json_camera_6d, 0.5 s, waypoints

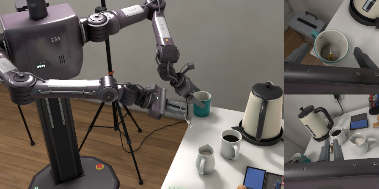R 144 57 1390, 93 28 23, -10 82 -57, 8. L 255 14 1699, 73 54 42, 5 57 -82, 110. Camera 1873, -4 -82 -57
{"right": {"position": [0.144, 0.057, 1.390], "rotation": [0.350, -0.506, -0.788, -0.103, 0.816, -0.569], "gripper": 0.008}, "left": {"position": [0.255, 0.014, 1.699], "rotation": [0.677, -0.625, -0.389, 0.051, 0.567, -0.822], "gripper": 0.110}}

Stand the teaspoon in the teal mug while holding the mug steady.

{"right": {"position": [0.144, 0.055, 1.391], "rotation": [0.350, -0.506, -0.788, -0.103, 0.816, -0.569], "gripper": 0.000}, "left": {"position": [0.271, 0.035, 1.716], "rotation": [0.676, -0.625, -0.390, 0.051, 0.568, -0.821], "gripper": 0.102}}
